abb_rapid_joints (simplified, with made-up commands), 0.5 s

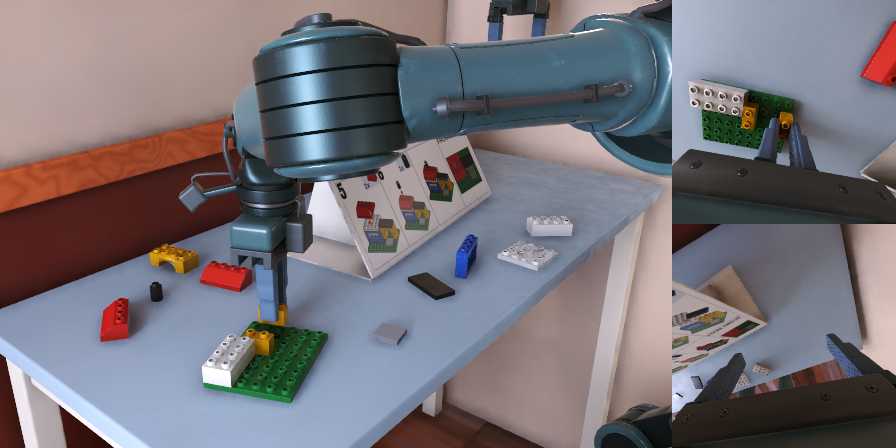R joints 100 38 -82 76 -85 105 -141, 539 -237 245, -1 1 -100, 0 -100 -1, 110. L joints 98 81 -114 110 85 -74 63, 378 407 38, 0 0 -100, 55 -83 0, 14. Torso joints 294. Base. Camera -191 785 414, 71 -59 -37, -64 -77 0
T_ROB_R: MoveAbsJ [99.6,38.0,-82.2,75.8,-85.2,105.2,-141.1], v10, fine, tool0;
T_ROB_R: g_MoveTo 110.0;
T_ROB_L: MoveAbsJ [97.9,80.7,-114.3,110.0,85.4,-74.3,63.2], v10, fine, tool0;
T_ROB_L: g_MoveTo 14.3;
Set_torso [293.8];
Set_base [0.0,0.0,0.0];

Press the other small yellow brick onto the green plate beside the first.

T_ROB_L: MoveAbsJ [97.3,80.5,-114.4,109.6,85.3,-73.4,63.3], v10, fine, tool0;
T_ROB_L: g_MoveTo 0.3;
Set_base [-0.1,0.2,0.0];
